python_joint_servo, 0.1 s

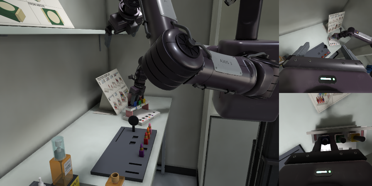R joints 103 57 -119 87 -61 -8 -36, 584 -396 123, 30 -14 -94, -42 -91 0, 27. L joints 104 45 -50 102 -83 14 -55, 510 67 544, 43 -65 -62, -63 -71 31, 110. Torso joints 766. Base. Camera 265 804 559, 22 -93 -29, -97 -23 0
right.servo_j([1.796, 1.001, -2.072, 1.514, -1.060, -0.139, -0.633])
right.gripper.move(0.027)
left.servo_j([1.810, 0.781, -0.880, 1.772, -1.455, 0.249, -0.960])
left.gripper.move(0.110)
torso.move(0.766)
base.move(0.000, 0.000, 0.000)

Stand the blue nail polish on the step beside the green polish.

right.servo_j([1.785, 1.000, -2.074, 1.513, -1.049, -0.144, -0.632])
right.gripper.move(0.021)
